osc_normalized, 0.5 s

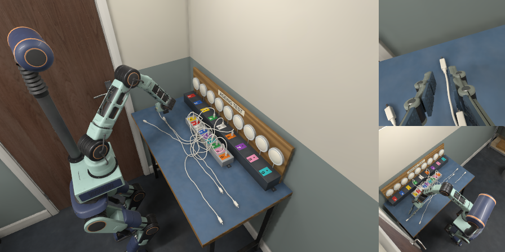R 486 391 71, 0 77 -63, 100 -1 -1, 24. Base. Camera 117 -855 1024, 32 67 -66, 89 -46 -4

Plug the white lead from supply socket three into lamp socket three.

[0.010, 0.294, -0.252, 0.000, 0.000, 0.000, 0.74, 0.000, 0.000, 0.000]
